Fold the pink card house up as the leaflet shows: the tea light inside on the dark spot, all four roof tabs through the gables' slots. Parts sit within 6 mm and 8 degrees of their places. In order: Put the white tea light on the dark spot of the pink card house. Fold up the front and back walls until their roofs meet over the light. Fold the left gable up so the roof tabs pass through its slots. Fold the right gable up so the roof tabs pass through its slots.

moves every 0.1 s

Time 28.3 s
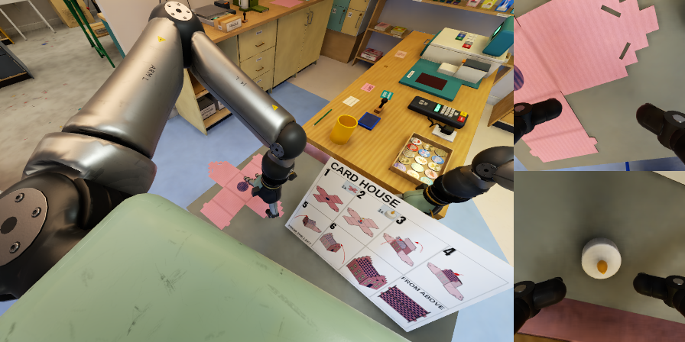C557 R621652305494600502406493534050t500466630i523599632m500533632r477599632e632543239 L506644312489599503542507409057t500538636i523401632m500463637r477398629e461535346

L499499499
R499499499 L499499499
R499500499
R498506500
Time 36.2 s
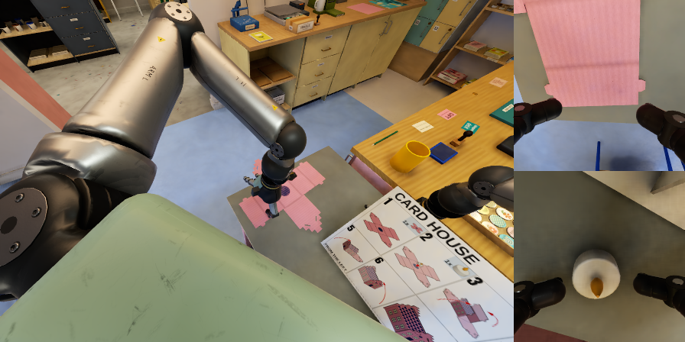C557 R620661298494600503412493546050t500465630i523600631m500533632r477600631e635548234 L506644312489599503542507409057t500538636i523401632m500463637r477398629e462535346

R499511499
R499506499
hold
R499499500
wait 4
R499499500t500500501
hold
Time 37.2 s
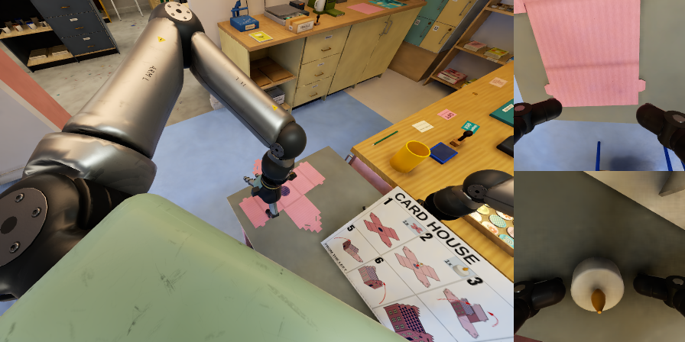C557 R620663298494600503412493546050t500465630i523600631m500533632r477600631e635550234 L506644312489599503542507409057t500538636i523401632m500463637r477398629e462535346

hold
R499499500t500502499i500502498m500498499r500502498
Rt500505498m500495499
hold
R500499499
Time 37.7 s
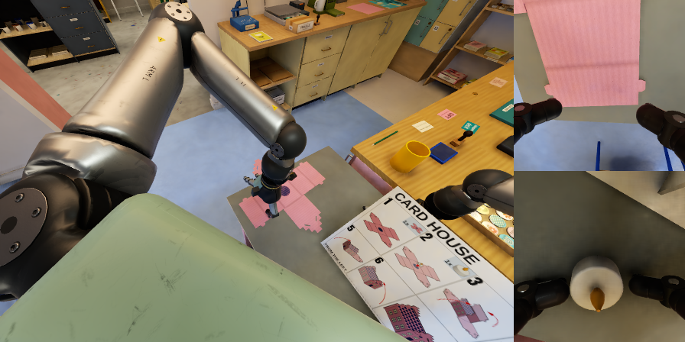C557 R620663298494600503412493546043t500469629i523599632m500529631r477599632e635550234 L506644312489599503542507409057t500538636i523401632m500463637r477398629e462535346

Ri500503497m500495500r500503497
Rt500505500m500495500
Rt500504500m500498499
Rt500506499i500501499m500496498r500501499
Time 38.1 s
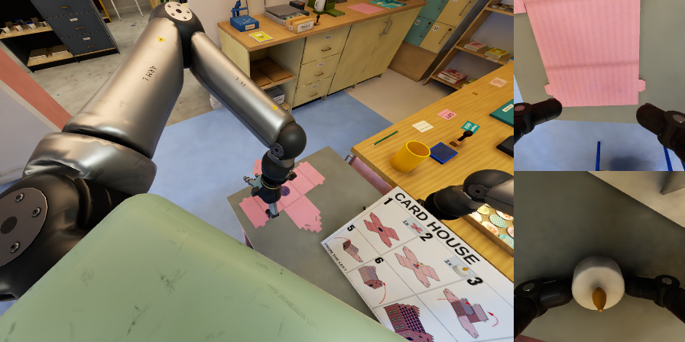C557 R621663298494600503412493546035t500472629i523599632m500525631r477599632e635550234 L506644312489599503542507409057t500538636i523401632m500463637r477398629e462535346

Rt500502500i500504497m500498500r500504497
Rt500499500m500498500
Rt500500499i500502498m500495499r500502498
Rt500503499i500496503m500492497r500496503
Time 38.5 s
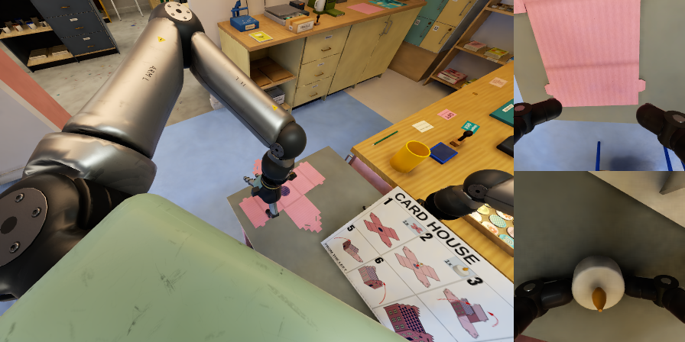C557 R621663298494600503412493546034t500473629i523601631m500524630r477601631e635550234 L506644312489599503542507409057t500538636i523401632m500463637r477398629e462535346

Ri500494505r500494505
R499496500t500505499i500494505m500493498r500494505
R499492500i500494505r500494505
R499484502i500493505r500493505e500489501
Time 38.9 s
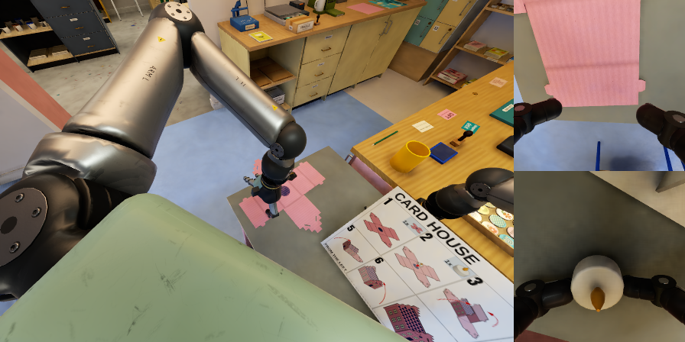C557 R621661298494600503412493546032t500473629i523594636m500523630r477594636e635550234 L506644312489599503542507409057t500538636i523401632m500463637r477398629e462535346

R498478506i500493505m500494498r500493505
R494477518t500503499i500496503m500495499r500496503
R491480526i500497502m500496499r500497502
R494487520t500502499i500501499m500497499r500501499
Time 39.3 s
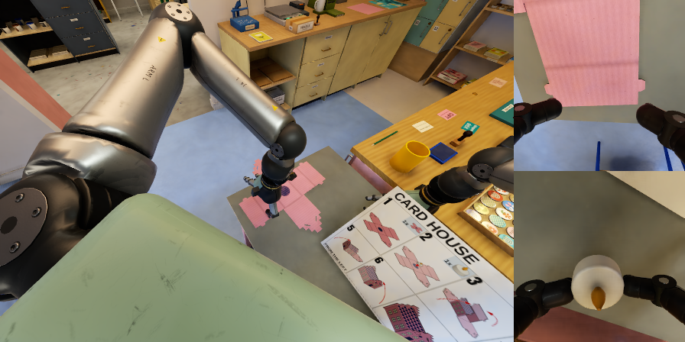C557 R619652306494600503412493546032t500473629i523589640m500523631r477589640e633545239 L506644312489599503542507409057t500538636i523401632m500463637r477398629e462535346

Ri500504497m500498499r500504497
R499499500t500501499
R499499498
Ri500502498r500502498
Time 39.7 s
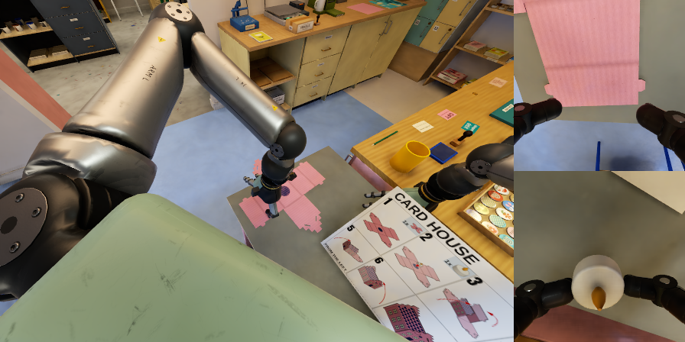C557 R618652307494600503412493546033t500473629i523593637m500524631r477593637e632544240 L506644312489599503542507409057t500538636i523401632m500463637r477398629e462535346

Rt500502499m500497499
Rt500503499i500500499m500496498r500500499 B500502505
Ri500497502r500497502 B499505519
Ri500496503m500495498r500496503 B498508537
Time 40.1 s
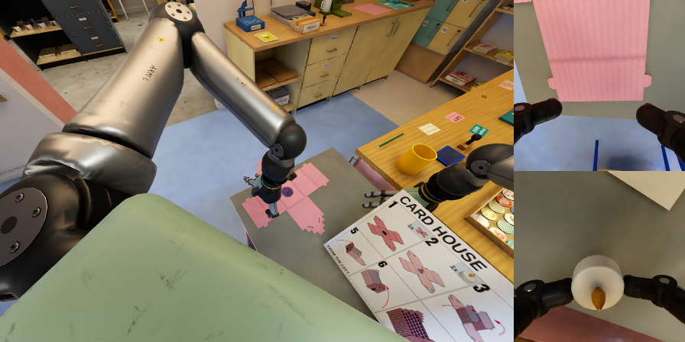C556 R618652307493600503412493546033t500473629i523592637m500523630r477592637e632545238 L505644312489599503542507409057t500538636i523401632m500463637r477398629e463535347

Rt500503499i500496503r500496503 B497510550
Ri500495503r500495503 B496512554
Ri500496503r500496503 B497511547
Ri500496502r500496502 B498507534
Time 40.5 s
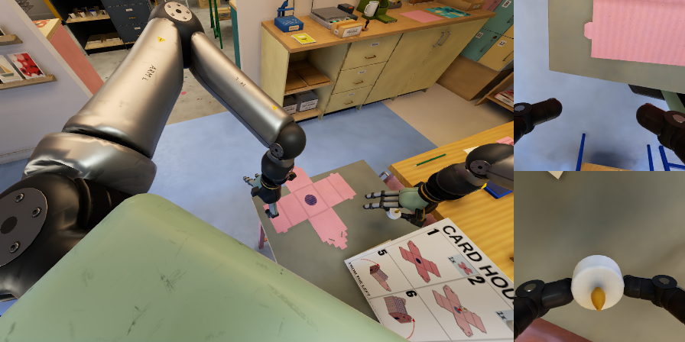C557 R619651307494600503412494546032t500473629i523587640m500523630r477587640e634544237 L506644312489599502542507409057t500538636i523401632m500463637r477398629e465535346

B499503515
hold
hold
hold
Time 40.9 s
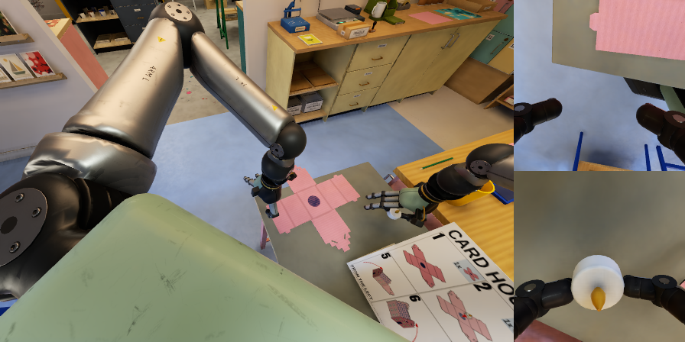C556 R618652307494600503412493546032t500473629i523585641m500523630r477585641e631545240 L505644312489599503542507409057t500538636i523401632m500463637r477398629e461535346

hold
Ri500502499m500496499r500501499
hold
hold
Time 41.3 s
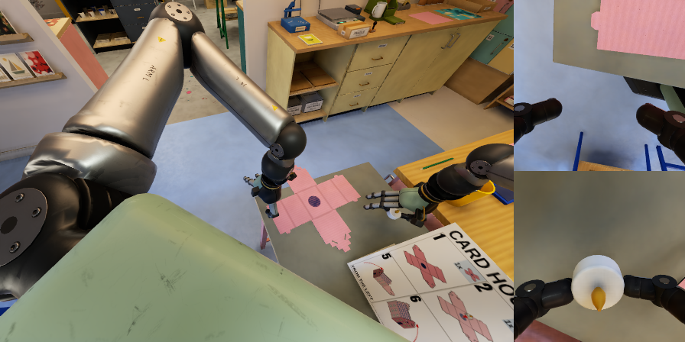C557 R618652307494600503412493546033t500473629i523586641m500523630r477585641e632545240 L506644312489599503542507409057t500538636i523401632m500463637r477398629e462535346

hold
R485499508500486500500 L502500498
R471499517500472500500r500502500 L504501498
R464499520500468500500i500501499 L505501498
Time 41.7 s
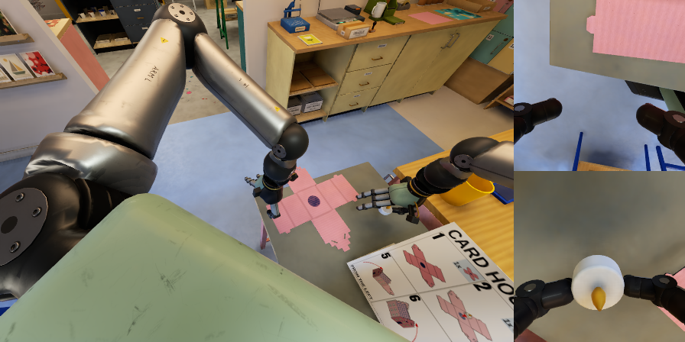C557 R611652312493600501402493521033t500473629i523586641m500523631r477587640e629544246 L507645312489599503542507409057t500538636i523401632m500463637r477398629e463536346

R465499519500468500500i500502499r500502499 L505501498
R465499516500467500500e479493531 L505501498
R464500513501468500500 L505501497
R463500509501469500500 L505501497500501500500
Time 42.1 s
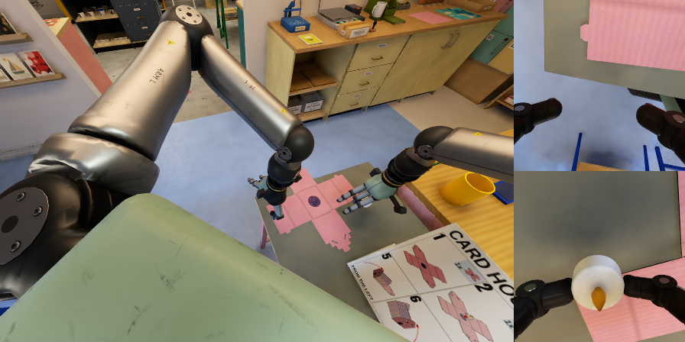C557 R595652318494600498404494472033t500473629i523589640m500523631r477588640e621541258 L510645310489599503541507409057t500538636i523401632m500463637r477398629e466536345

R463501506500468500500 L506501497
R461502504500467500500 L506501498
R461503502500469501500 L505501498
R461503501500470501500e477496521 L505501497
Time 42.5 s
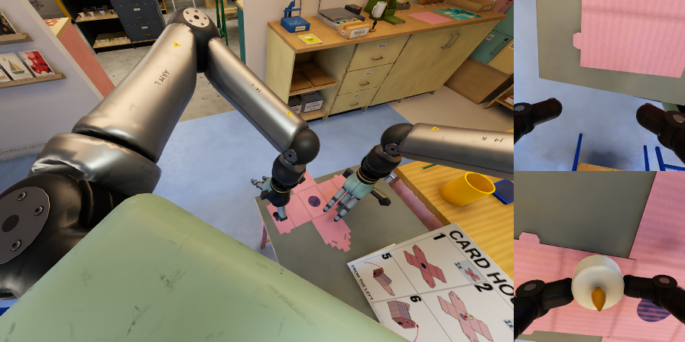C557 R578653320495600495428493431033t500473629i523589640m500523631r477588639e612540267 L512646310489599502541507409057t500538636i523401632m500463637r477398629e469537345

R462503501500471500500e474496522 L506501497
R463504503501476500500e475499520 L506501498
R465505504500483500500 L506501498
R467506505500490500500 L506501497
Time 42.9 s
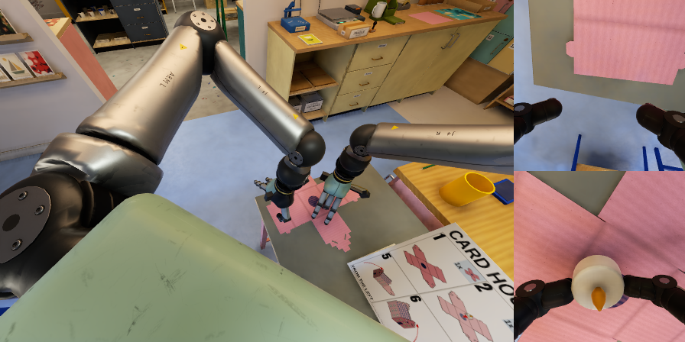C557 R565655321497600494453493412033t500473629i523589640m500523631r477588639e602539276 L515647309489599503541507409057t500538636i523401632m500463637r477398629e472538344

R471507505500495500500 L505501497
R483504503 L503500498
R494500501501499501500
R500499499
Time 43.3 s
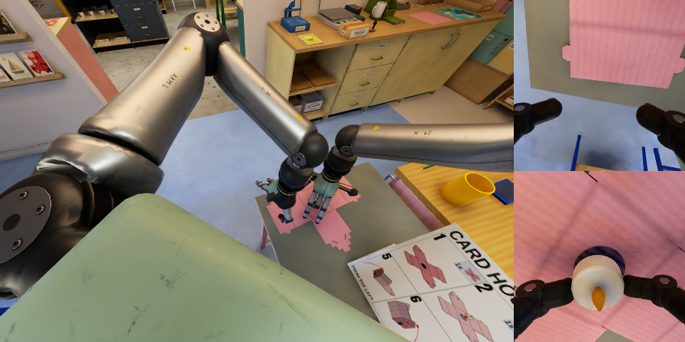C557 R557657323497600494457494410033t500473629i523589640m500523631r477588639e596541280 L517647308489599502541507409057t500538636i523401632m500463637r477398629e474538344

R500499498500500500500i500501499r500501499
hold
hold
Rr500501500
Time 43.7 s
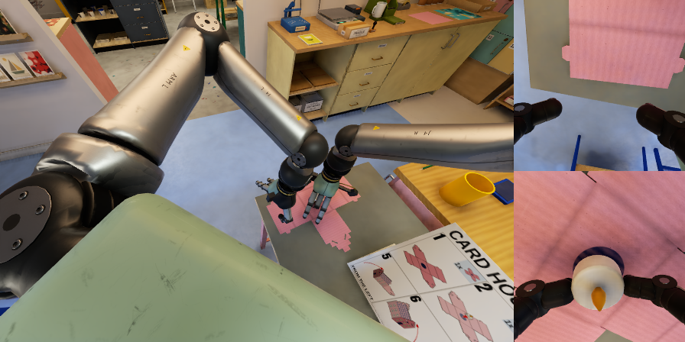C557 R557657323497600494457493410033t500473629i523589639m500523631r477589639e596541280 L517647309489599502541507409057t500538636i523401632m500463637r477398629e474538344

hold
R501500499
R502500498
hold
hold
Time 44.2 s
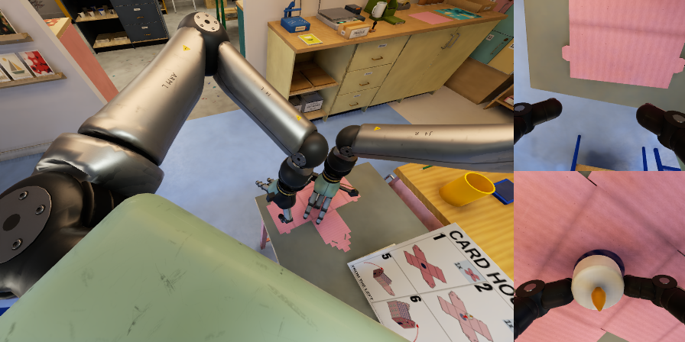C557 R557658323497600494457493410033t500473629i523589639m500523631r477590639e597542280 L517647309489599502541507409057t500538636i523401632m500463637r477398629e473538344

hold
R495504500
R491509501
R493510500
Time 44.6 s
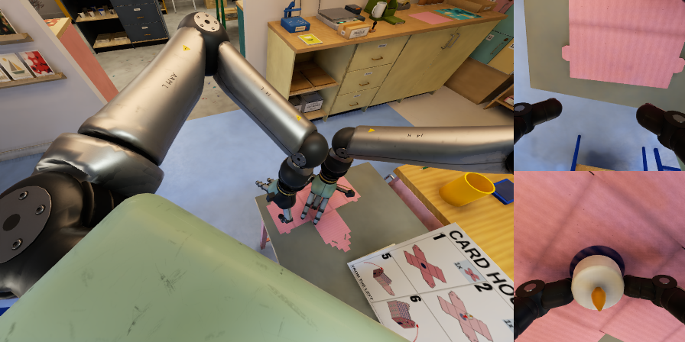C557 R555660323497600494457493410033t500473629i523589639m500523631r477590639e595543281 L517647309489599502541507409057t500538636i523401632m500463637r477398629e474538344

R497507499
R500504499
R501503499
hold
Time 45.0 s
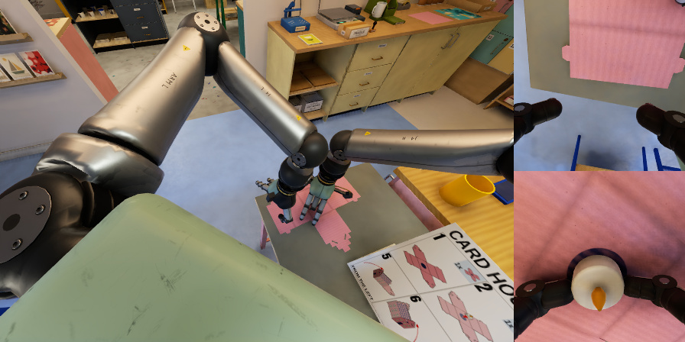C557 R555663323497600494457493410033t500473629i523589639m500523631r477590639e594545281 L517647309489599502541507409057t500538636i523401632m500463637r477398629e473538344

hold
hold
Rt500501500m500498500 L496504501500501500500
R500498499t500500499m500499500 L492509504
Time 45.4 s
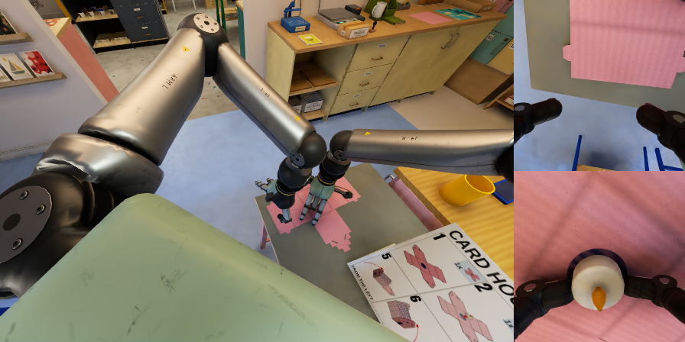C557 R555663323497600494457493410033t500473629i523589639m500523631r477590639e594545281 L516648309489599503540507409057t500538636i523401632m500463637r477398629e473539344

Rt500499500m500501500 L490510506
R499497499t500499500 L490510506
R499494499t500499500m500501499 L491510505
R500490499t500498500m500501499 L492509504
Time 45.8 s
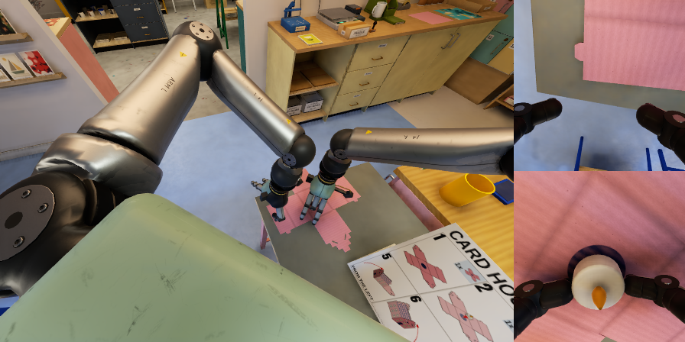C557 R555661323497600494457493410035t500472629i523589639m500525631r477590639e595545281 L512653312489599502540507409057t500538636i523401632m500463637r477398629e469542345

R500484498t500494500i500501500m500506500r500501499 L492508504
R503480499t500492504i500507496m500509503r500507495 L492508504
R517480502t500491507i500509494m500511507r500510493 L493508503
R534485505499500500500i500509493r500510493e510487492 L495507502
